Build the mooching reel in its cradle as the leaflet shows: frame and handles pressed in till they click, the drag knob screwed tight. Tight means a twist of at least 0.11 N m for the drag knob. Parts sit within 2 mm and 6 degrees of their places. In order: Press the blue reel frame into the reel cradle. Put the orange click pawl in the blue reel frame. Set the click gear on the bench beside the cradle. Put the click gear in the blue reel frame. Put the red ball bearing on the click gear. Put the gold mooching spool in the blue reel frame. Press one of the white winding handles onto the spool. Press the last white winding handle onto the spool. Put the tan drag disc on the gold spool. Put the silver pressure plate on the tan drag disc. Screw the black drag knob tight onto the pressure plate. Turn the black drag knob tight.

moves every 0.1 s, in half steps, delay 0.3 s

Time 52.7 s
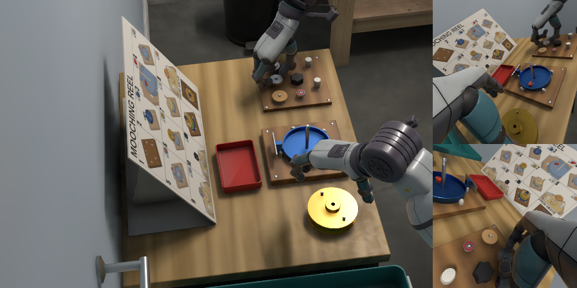C550 R521822574502600496419500442012t524536634i526582635m509554592e603778687 L546799474506599511585501448119t521514652i530371654m506370654e646802399

Rt500507498m500500496
R500492500t501506498i501494498m500500496
R500484500m500500496
R500472498m500500496
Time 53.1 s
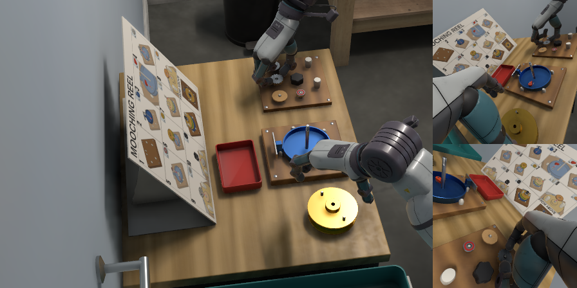C550 R521822574502600496419500442012t524535633i526581635m509553589e603778687 L546799474506599511585501448119t521514652i530371654m506370654e646802399

R501466496m500500496
R507458479t500505498i501495498m500500496
R511454457500502500500t500503499i500497499m500501497e483468476
R519452422500504500500m500502499e469464454
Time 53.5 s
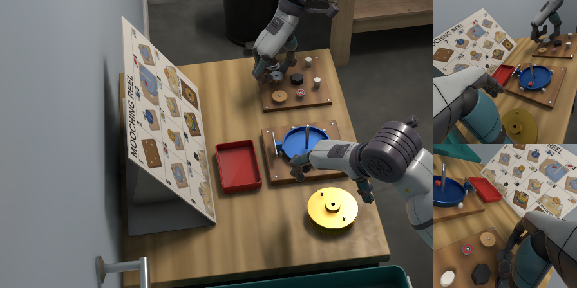C550 R521817573502600496419500442012t524535633i526581635m509554583e603776687 L546799474506599511585501448119t521514652i530371654m506370654e646802399

R526456397500506500500e459460434
R532456380500508500500m500501501e454458419
R533454376500508500500e454456408
R532458378500508500500t501504498i501495498e459458407
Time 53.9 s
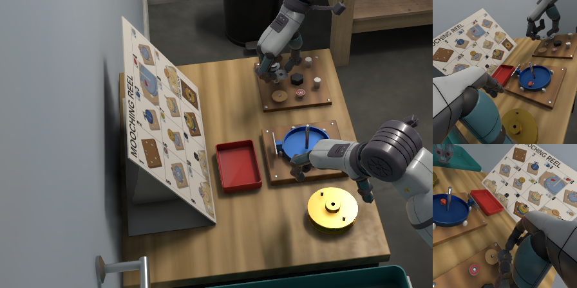C550 R524808559503600496417500444013t524535633i526581635m509555580e597769678 L546799474506599510585500448119t521514652i530371654m506370654e646802399

R532466382500506502500t501505498m500500499e463466406
R526480399500504502500t500505498i501495498m500500498e471478418
R519494420500504500500t500504499i501496499e478488432
R513504448t499498502i499501502m499499513e487494456
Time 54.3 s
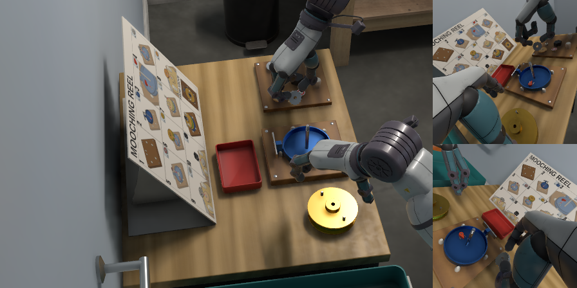C550 R530800536503600496414500448009t525537632i526578634m509556581e590762664 L546799474506599510585500448119t521514652i530371654m506370654e646802399

R507504475t500500502i500499502
Rt500502502i500498502
Rt500505501i501496501m500500503
R500500500500500500500t499505500i500495500
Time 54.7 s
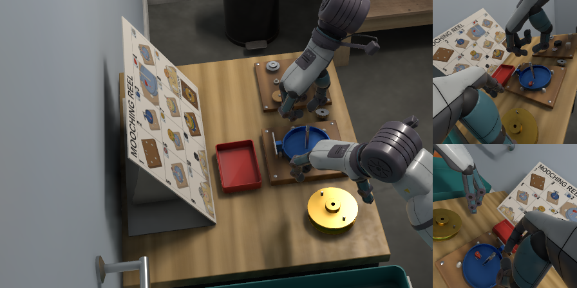C550 R534799521503600496413500450005t524540632i527575634m508554587e585759649 L546799474506599510585501448119t521514652i530371654m506370654e646802399

Rt499504500i500495500
Rt500504500i500495500
Rt500504500i500495500
Rt500504500
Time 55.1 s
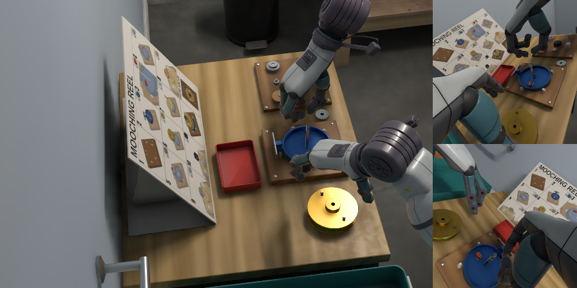C550 R534799521502600496413500450000t524544633i527571635m508554593e584759648 L546799474506599510585501448119t521514652i530371654m506370654e646802399

Rt500504500i500498500
Rt501502499i501497499
Rt501502498i501496498m500500497
Ri501497498m500499496
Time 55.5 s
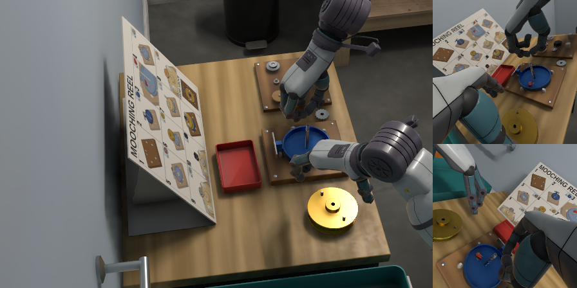C550 R534799521502600496413500450000t524549634i528566636m508554593e584759648 L546799474506599511585501448119t521514652i530371654m506370654e646802399

Rm500500496
Rt500502499i500498499m500500496
hold
Rm500501498
hold
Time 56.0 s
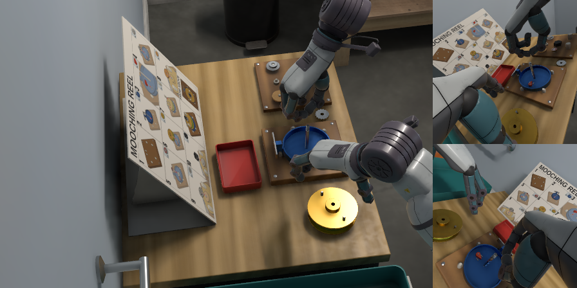C550 R534799521502600496413500450000t524549633i528565635m508554588e584759648 L546799474506599511585501448119t521514652i530371654m506370654e646802399

Ri500499499
Rt500501499
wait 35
R504502511500502500500t500499500i500501500
R509502526500506500500t499490504i498512503m500500502
R514504542500510500500t499481505i497522505m500500503
R519510553500514500500t499477504i496526504
R528526567500518500500t500484502i497519501m500500503e521508562
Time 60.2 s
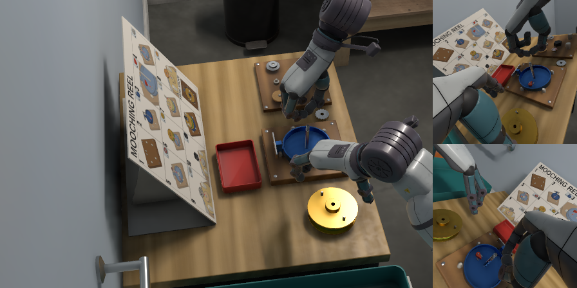C550 R534799522502600496413500450000t524548633i528566635m508555586e585759649 L546799474506599511585501448119t521514652i530371654m506370654e646802399

R537544575500520500500t500490501m500500504e526512569
R537556565500518500500i500503500e523522562
R532560550500516500500m500500502e517528545
R525552534500512498500e512522529
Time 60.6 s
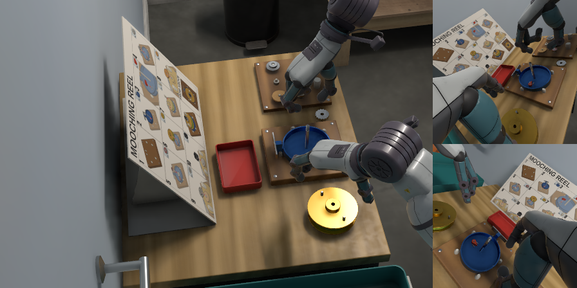C550 R538802533501600496409500459028t523525638i524593640m508555589e588760659 L546799474506599511585501448119t521514652i530371654m506370654e647802399

R519540525502508498500
R513526517502506500500
R510520510
R505510505
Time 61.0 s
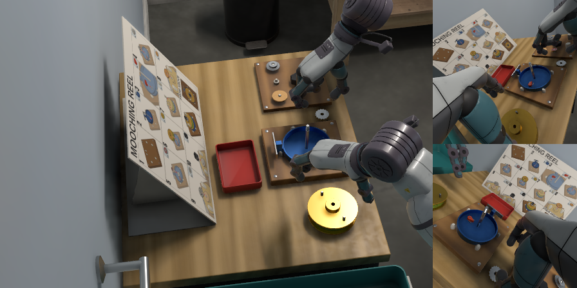C550 R545813544501600494405499470034t523521638i524596640m508555592e592765669 L546799474506599511585501448119t521514652i530371654m506370654e646802399

R502504502
hold
hold
hold
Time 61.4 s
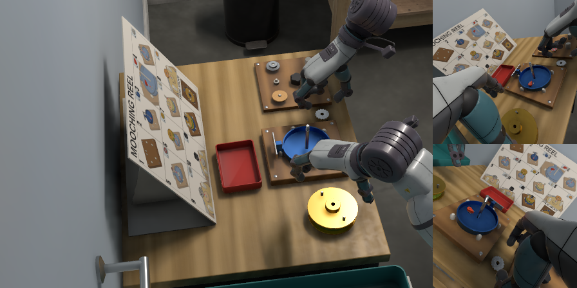C550 R547818547500600495404499473034t523521638i524596640m508555593e593767671 L546799474506599511585501448119t521514652i530371654m506370654e647802399

hold
R498520500t501503495i501497495
R498540500500500498500t501505495i501495495
R500546500t501505496i501495497
R498536500i500496499e498516498
R500524498i501495500
